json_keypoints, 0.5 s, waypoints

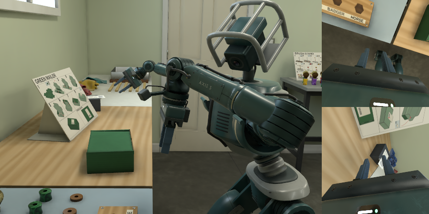R 492 -679 156, 78 -19 -59, 58 -11 81, 36. L 355 279 171, 18 0 -98, 0 -100 0, 36. Base. Camera 462 1113 481, -11 -97 -23, -99 11 2
{"right": {"points": [397.7, -655.5, 227.0, 475.5, -675.6, 133.5, 508.0, -681.9, 178.7]}, "left": {"points": [334.0, 278.9, 289.0, 355.4, 250.6, 171.0, 355.5, 306.6, 170.9]}, "base": [0.0, 0.0, 0.000]}

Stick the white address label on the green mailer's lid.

{"right": {"points": [393.8, -743.5, 220.1, 480.7, -761.0, 134.5, 510.1, -757.8, 182.1]}, "left": {"points": [334.7, 278.5, 288.9, 355.9, 250.3, 170.8, 355.9, 306.3, 170.7]}}
